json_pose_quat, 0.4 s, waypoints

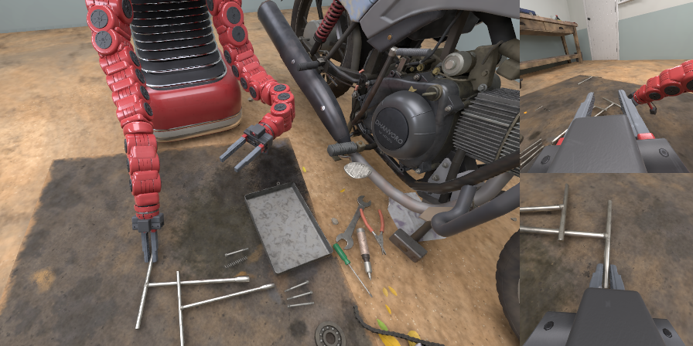R 756 -261 19, 63 -20 -75, -31 -95 0, 12. L 685 29 281, 50 -86 -9, -87 -50 0, 45. Camera 1141 -82 794, -59 26 -77, 35 93 4
{"right": {"position": [0.756, -0.261, 0.019], "rotation": [0.054, 0.925, -0.145, 0.347], "gripper": 0.012}, "left": {"position": [0.685, 0.029, 0.281], "rotation": [0.338, 0.638, -0.368, 0.585], "gripper": 0.045}}

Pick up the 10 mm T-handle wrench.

{"right": {"position": [0.684, -0.203, 0.018], "rotation": [0.095, 0.899, -0.262, 0.337], "gripper": 0.000}}
